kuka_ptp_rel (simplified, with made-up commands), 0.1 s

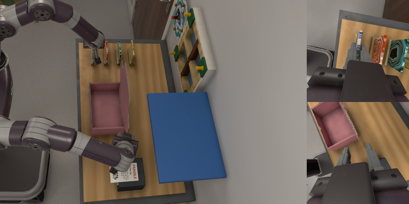R joints 11 57 -6 61 -135 -73 75, 624 -142 1056, 13 66 -74, 98 -21 -1, 41. L joints 9 34 13 95 135 -45 -59, 471 366 968, -4 50 -86, 100 9 0, 12. Torso joints 716. Base. Camera 489 -639 2265, 18 47 -86, 98 -3 19

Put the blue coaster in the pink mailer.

L: PTP_REL {A1 -1.83, A2 -0.75, A3 -0.12, A4 0.66, A5 -0.45, A6 -0.46, A7 -1.20}
L: GRIP(0.0)
